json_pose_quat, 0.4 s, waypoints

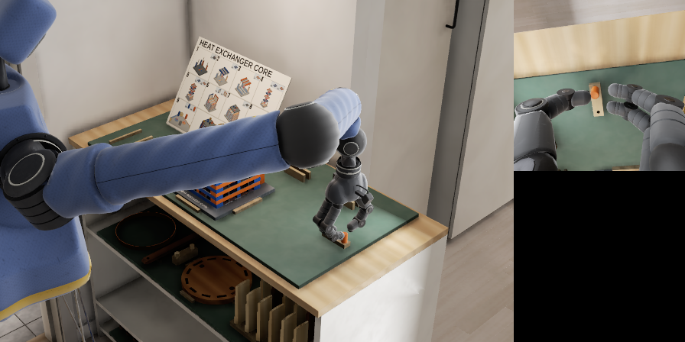R 778 -297 59, 0 0 -100, -100 -8 0, 25, tips 0 -25 159, 15 23 160, -15 23 160. Camera -184 -1652 1247, 40 75 -52, 89 -46 0
{"arm": {"position": [0.778, -0.297, 0.059], "rotation": [0.001, 0.734, -0.679, -0.001], "gripper": 0.025, "thumb": [0.000, -0.025, 0.159], "index": [0.015, 0.023, 0.160], "middle": [-0.015, 0.023, 0.160]}}

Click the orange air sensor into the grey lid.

{"arm": {"position": [0.787, -0.290, 0.060], "rotation": [0.000, 0.734, -0.679, 0.000], "index": [0.015, 0.022, 0.160]}}
